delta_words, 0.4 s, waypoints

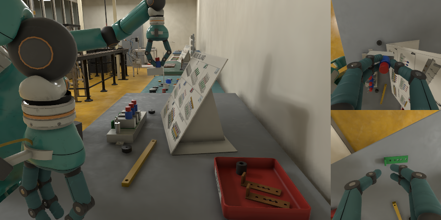R -154 244 312, -6 100 4, -89 -7 44, 19, tips 0 -19 146, 12 17 147, -12 17 147. L -31 93 1075, 1 100 0, 100 -1 -9, 13, tips 0 16 145, 12 -14 147, -12 -15 147. Base. Camera 317, 0 27 96, 100 2 0

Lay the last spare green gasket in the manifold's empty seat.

R left 2 down 16 near 4 tipaway 0 open 1t500500500i500500500m500501500 L up 1 near 1 tipaway 0 close 13t500489496i500511496m500510497 B500500500
